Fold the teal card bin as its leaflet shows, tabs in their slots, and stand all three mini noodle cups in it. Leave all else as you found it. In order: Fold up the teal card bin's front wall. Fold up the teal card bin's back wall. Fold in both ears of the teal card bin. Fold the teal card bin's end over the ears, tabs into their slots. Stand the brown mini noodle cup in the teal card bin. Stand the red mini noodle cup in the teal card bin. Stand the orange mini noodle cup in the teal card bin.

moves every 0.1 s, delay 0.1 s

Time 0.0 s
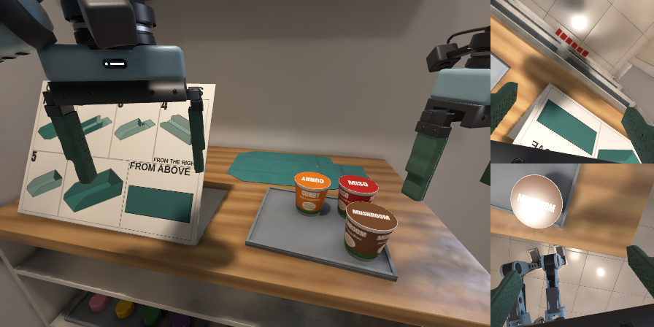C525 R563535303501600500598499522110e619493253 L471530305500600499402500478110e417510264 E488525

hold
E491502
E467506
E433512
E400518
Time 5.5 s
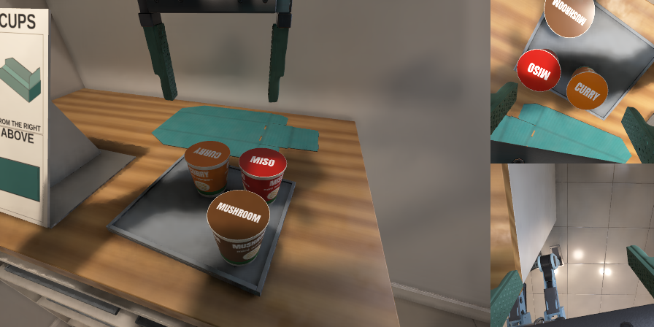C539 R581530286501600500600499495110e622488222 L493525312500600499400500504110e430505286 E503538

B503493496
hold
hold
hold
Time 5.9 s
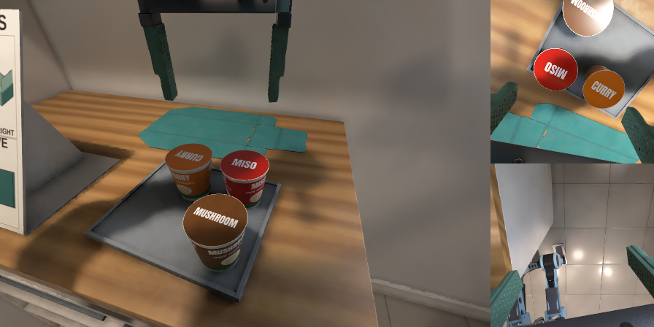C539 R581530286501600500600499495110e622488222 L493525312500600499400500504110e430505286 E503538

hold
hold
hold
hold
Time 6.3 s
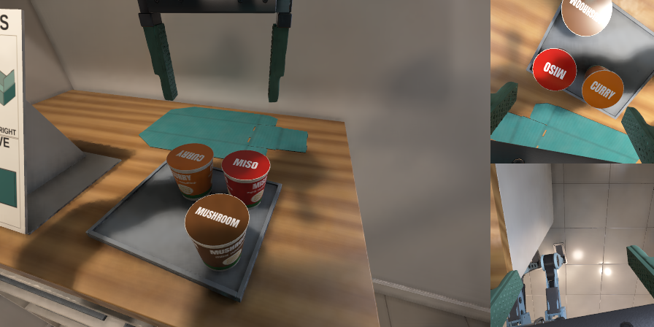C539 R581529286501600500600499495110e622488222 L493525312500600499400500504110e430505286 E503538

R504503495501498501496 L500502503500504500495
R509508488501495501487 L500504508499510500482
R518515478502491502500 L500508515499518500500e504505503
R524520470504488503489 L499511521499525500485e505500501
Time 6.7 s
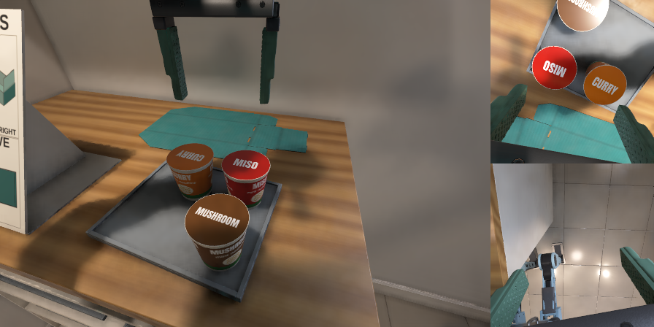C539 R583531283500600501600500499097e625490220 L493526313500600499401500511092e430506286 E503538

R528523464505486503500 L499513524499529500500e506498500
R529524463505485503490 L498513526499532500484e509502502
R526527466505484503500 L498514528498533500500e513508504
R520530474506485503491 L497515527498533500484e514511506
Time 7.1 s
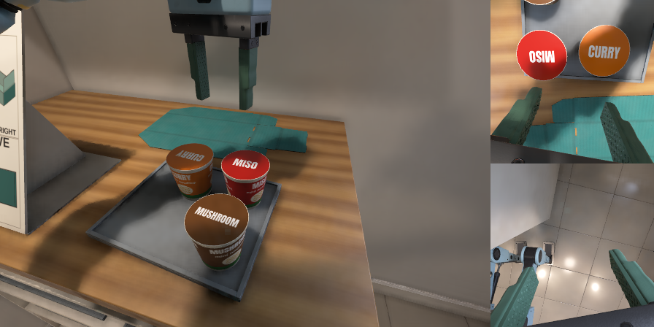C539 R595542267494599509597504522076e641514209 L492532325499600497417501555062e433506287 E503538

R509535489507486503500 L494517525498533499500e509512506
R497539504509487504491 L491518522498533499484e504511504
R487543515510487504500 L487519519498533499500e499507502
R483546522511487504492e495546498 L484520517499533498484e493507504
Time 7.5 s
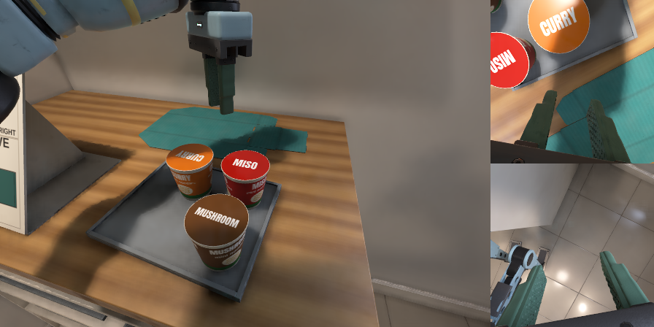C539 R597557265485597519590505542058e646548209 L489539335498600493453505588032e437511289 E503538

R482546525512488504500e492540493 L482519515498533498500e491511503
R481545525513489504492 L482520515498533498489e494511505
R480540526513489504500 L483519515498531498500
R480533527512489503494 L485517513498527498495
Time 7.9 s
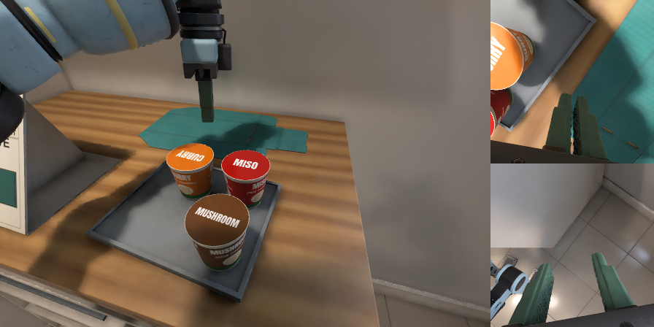C539 R589577275475591532581502559042e643568207 L482548341498600491499509600005e435515291 E503538

R481516525508492501500 L490512508499519499500
R482501523505494500500 L494507505500511500500
R484493521503495499496 L496504503500507500500
R487491518502496500500e506468519 L497503502500504500500
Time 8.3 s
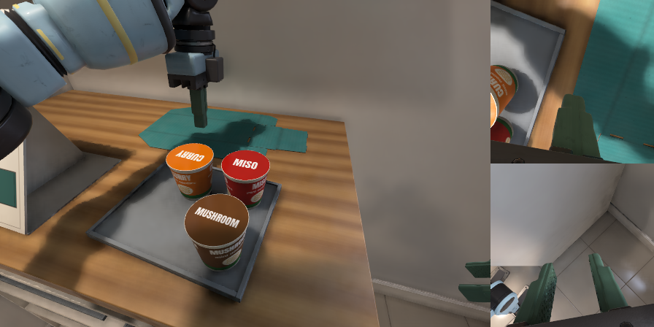C539 R580582285469587538573496568032e643568210 L478552345497599490524510597000e434519292 E503538

R490490515501498500500
R491491513501499500500
R492491513501498500500
R491491512500498500500e489521530
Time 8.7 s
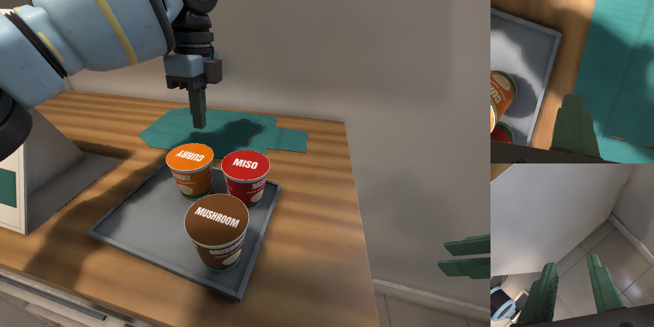C539 R576579291468587538570495571032e644561219 L477553345497599490526510596000e433519292 E503538

R491491512500498499500e488519530
R488489514501497499496
R481482523501495499500
R474476532501494498495
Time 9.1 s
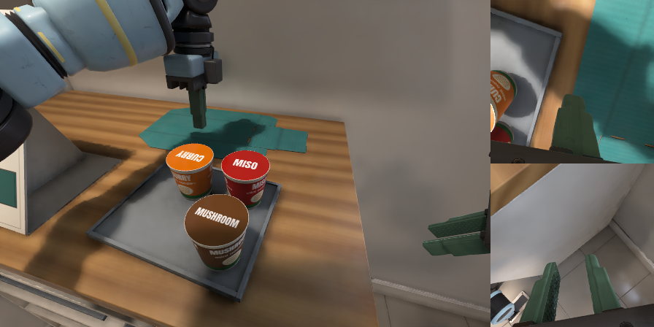C539 R571574297467587537567493574028e638568232 L477553345497599490526510596000e433519292 E503538

R470473537501493498500e472489559
R469474537502492498497e474480550
R469479537502493498500e475477542
R467484539502493499496e471481539
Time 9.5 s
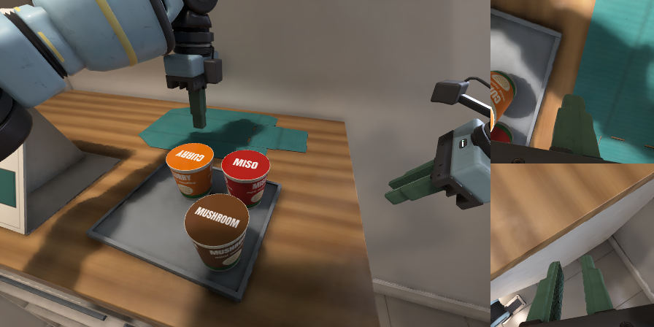C539 R559563313466587535558490581020e627565255 L477553345497599490526510596000e433519292 E503538

R466490541502493499500
R465495542502494499496
R465496542502494499500
R465496541502494499497
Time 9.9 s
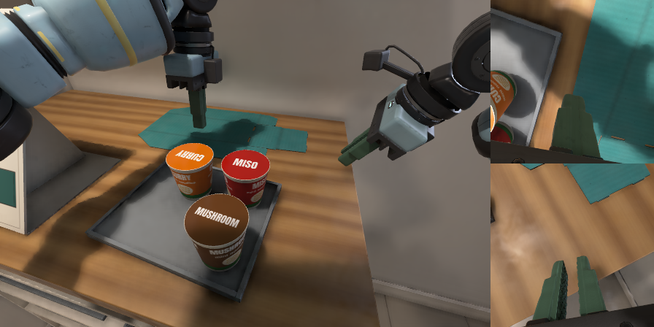C539 R546559328465587533551488585012e613558272 L477553345497599490526510596000e433519292 E503538

R464497542502494499500
R464497543502494499500
R465497543502493499500
R465497542502493499492
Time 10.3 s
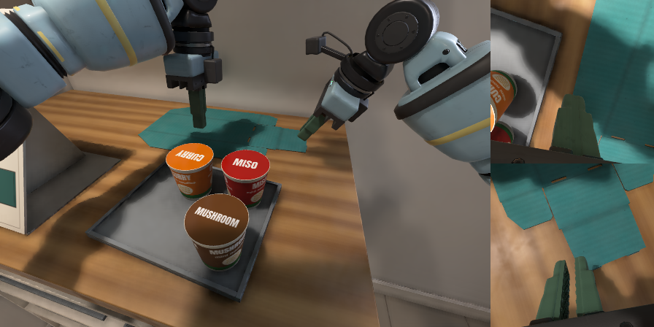C539 R528557348463588531540485590009e595553283 L477553345497599490526510596000e433519292 E503538

R466497540503494500500
R470497536503495500500
R479498528502497500500
R486499518501498500500
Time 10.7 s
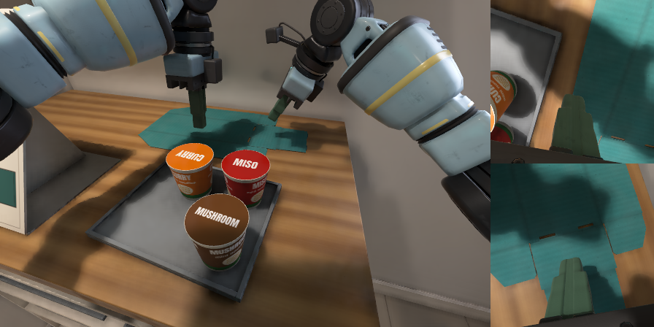C539 R516555362462588530532483593000e574543289 L477553345497599490526510596000e433519292 E503538

R494501509
hold
R502501502
hold
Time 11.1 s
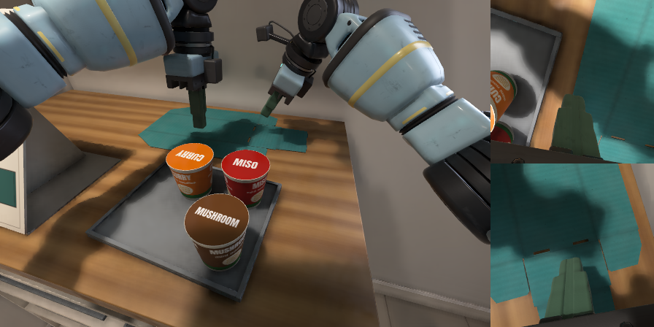C539 R512555367462588529530482594000e567539290 L477553345497599490526510596000e433519292 E503538

hold
hold
Le499492497
Le500485495
Le501483494
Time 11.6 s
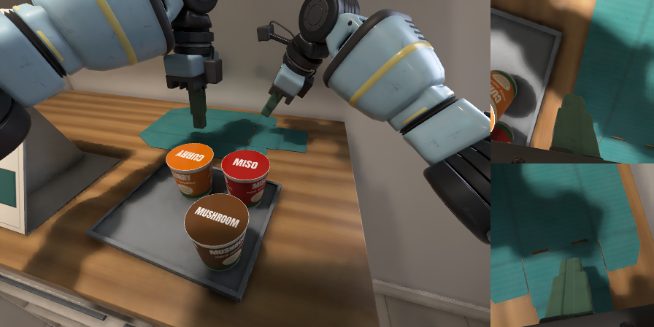C539 R512555367462587530530482593000e567539290 L477553345497599490526510596000e433518292 E503538

Le502484494
R500500500 Le503484494
Le504485494
Le505486494
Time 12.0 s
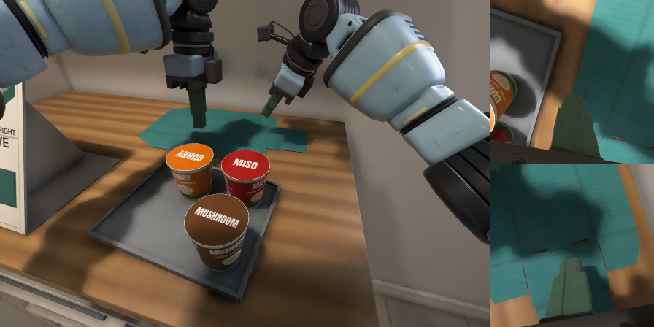C539 R512555367462587530531482593000e567539290 L477553345497599490526510596000e434511289 E503538

Le506486493
Le507486493
Le507487493
Le509487493
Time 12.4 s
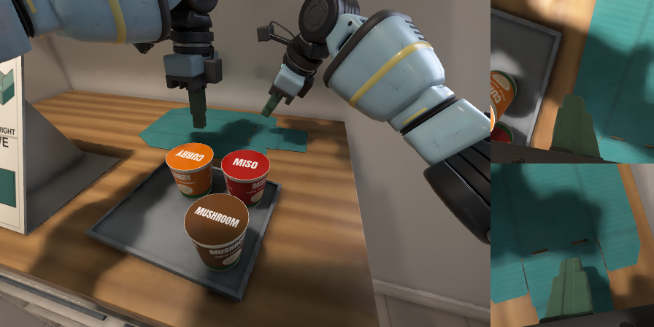C539 R512555367462587530531482593000e567540290 L477553345497599490526510596000e436505286 E503538

Le510488493
Le511489493
Le512490493
Le511491494
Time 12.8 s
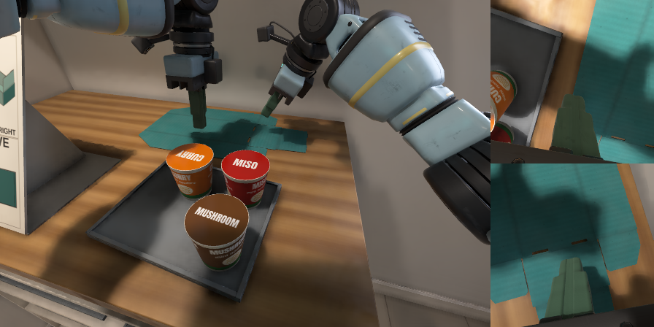C539 R512555367462587530531482593000e567540290 L477553345497599490526510596000e441500283 E503538

hold
L500500500
hold
hold
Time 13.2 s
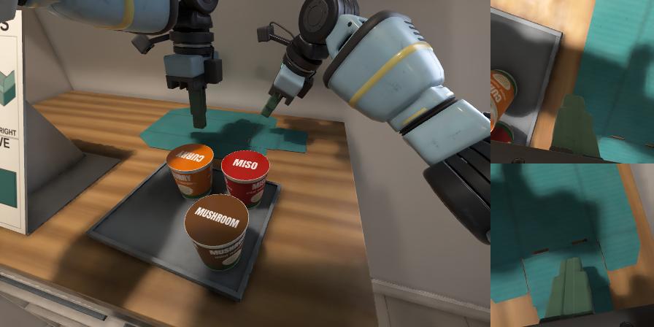C539 R512555367462587530531482593000e567540290 L477553345497599490526510596000e443498282 E503538

R500500500 L500501500
R497503502500501502500 L500505499498500500500
R494507504499503503500 L499511497497500501500
R489513506498505506500 L500521495495500501500e495512507
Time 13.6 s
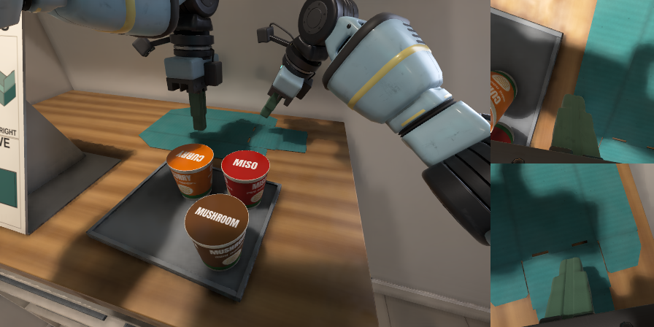C539 R511555367461587530531482593000e567540290 L477554345497599489526511596000e443499282 E503538

R485516508497507508500 L500527493494499501500e492517511
R483519510496508509500 L500530493493499502500e493521512
R484519509497508509500 L500527494494499502500e495520511
R489516506498506506500 L500522495496500501500e495516509
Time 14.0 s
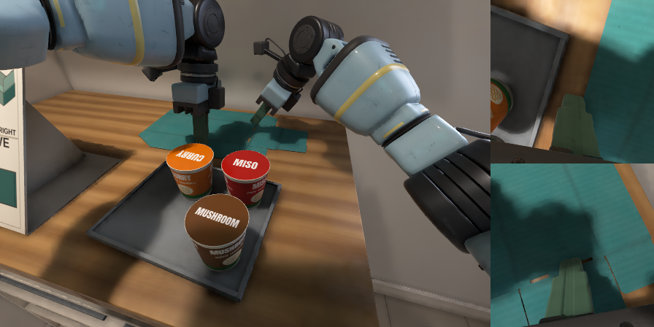C539 R505563371454583530543492590000e563544290 L477566342495598480525521594000e441505286 E503538

R494513504498503504500 L500516497498500500500
R497510502 L500509499499500500500
R499509500 L500507500
R499509500 Le498506503
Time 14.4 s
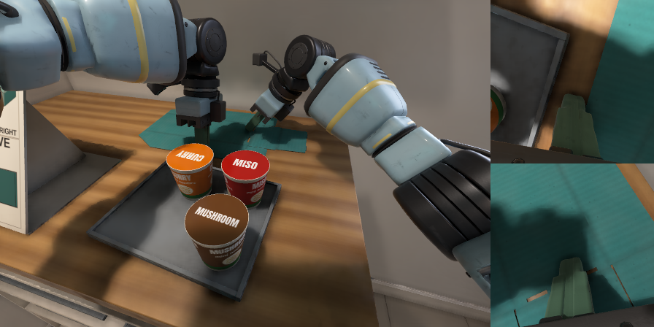C539 R502567373450581531547495588000e561547290 L477570341494597477525524594000e439510289 E503538

R499511500
hold
hold
R500515500 L501504503
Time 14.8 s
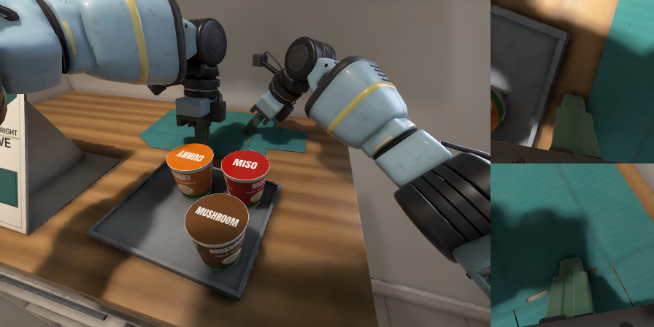C539 R502567373450581532547495588000e562548290 L477570341494597477525523594000e439511290 E503538

R500520499 L501501505
R501524499 L502500507e503509503
R501528498497500498500 L501499506e502508504
L500496504e500505502
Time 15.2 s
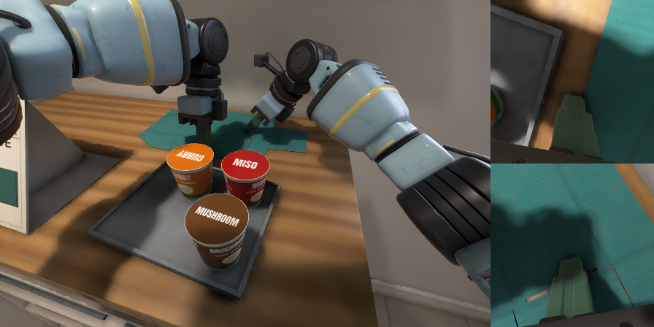C539 R503567373449579533547494588000e563549290 L478570343494597477525524594000e440513291 E503538

R501529498 L500492505
L501487506501500500500
L502482509503500499500
L503480513506500498500
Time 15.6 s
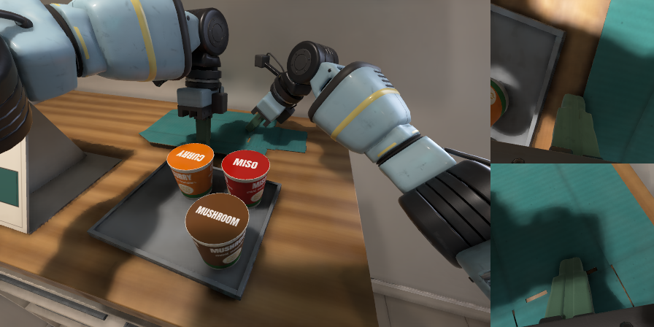C539 R503567373448578534547493588000e564551290 L478567343494597476525524594000e441514291 E503538

L504480517508500498500
L505484521510500498500
L506489525513500497534
L507496527515500496500
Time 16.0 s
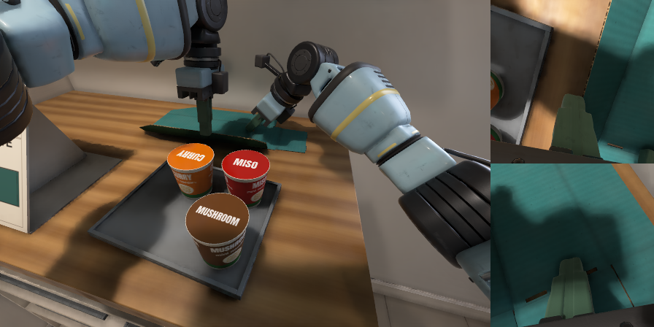C538 R503567373448578535548493588000e564551291 L479558349497599488525512596000e443511290 E503538

L507502528515500495540e488499500
L507505529513500496531e492505501
L505503527511500497514e499504502
L496504518
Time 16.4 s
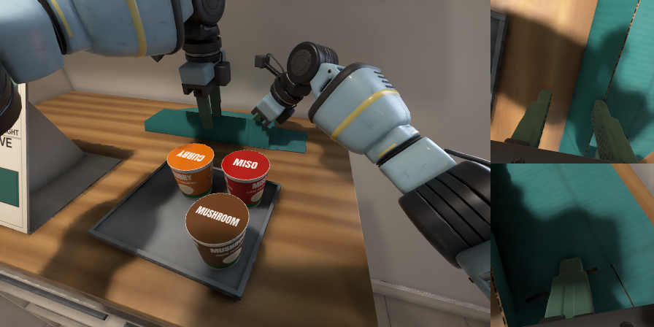C539 R503567373448578535548493588000e565551290 L482556359502600509525491596044e441510290 E503538

L485511508500500500482
L476523504496500501500
L476530504495500501470
L482529505495500501500
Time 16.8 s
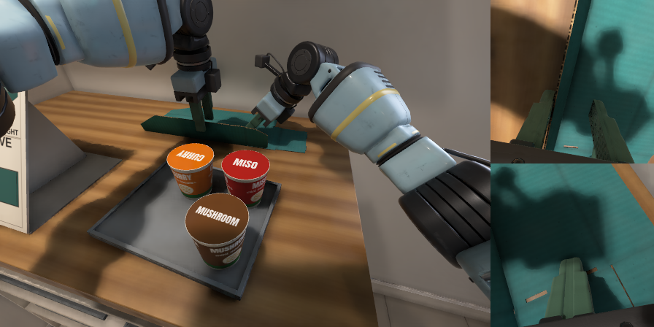C538 R503567373448578535548493588000e564551290 L477560362503599510525490596038e437513291 E503538

L491523505497500501500
L498514504
hold
hold
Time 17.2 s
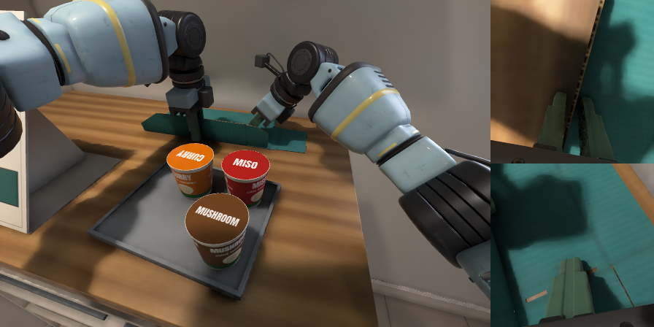C539 R503567373448578534548493588000e565551290 L472569363501600505525494597014e434518292 E503538

L500501503499500500486
hold
hold
L500502501
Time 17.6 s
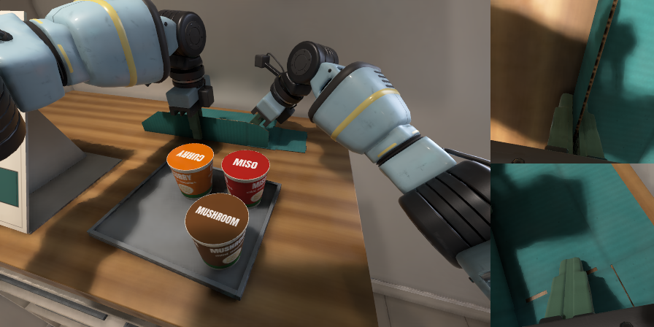C539 R502567373448578534547493588000e564551290 L472569363502600505525495597002e435518293 E503538

R501529499
hold
hold
R501514499
R501501499
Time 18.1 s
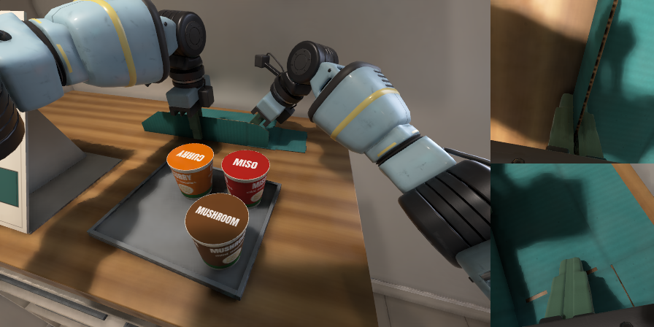C539 R503567373448578534547493588000e564551290 L472569363502600506525494597001e435518293 E503538

R502495499 L503501497499501501500
R506491498498500496500 L506501491498502501500e501495499
R518492496499500492500 L512501482496503502500e502492497
R531494495499500488500 L517501476495503502500e502492497
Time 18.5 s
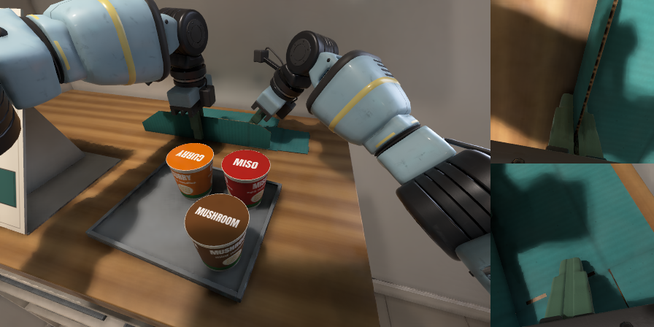C539 R504565372452582531547495588000e562546290 L473569361501600504527496596001e435516291 E503538

R539497495499501485500 L520501473495504503500e503492497
R540499495498501483500 L520502471494505503500e505493498
R536499495498501483500 L520502472494505503500
R533500496498501482500 L520502472494505503500
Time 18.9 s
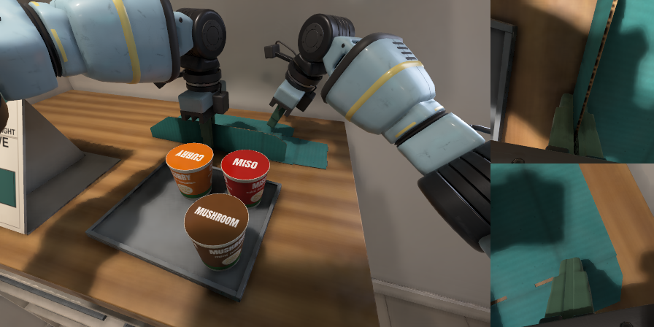C539 R516564370467589530547488588000e568542290 L480568351499600498531502595001e435512290 E503538

R528501496498501482500 L520502473494505503500
R525501496498501483500e500489499 L520502474495505502500
R521504497498501486500e501492499 L515502480496504502500
R517508498499501489500 L509502487497503502500
